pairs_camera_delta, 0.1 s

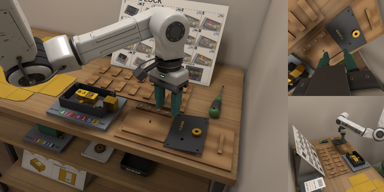R 67 30 676, 3 84 54, 70 36 -61, 45. Base. Camera 1368, 4 -80 -60

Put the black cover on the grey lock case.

position x=+55 y=+16 z=-16 rotation rx=-0.2 ry=-12.1 rz=-10.6
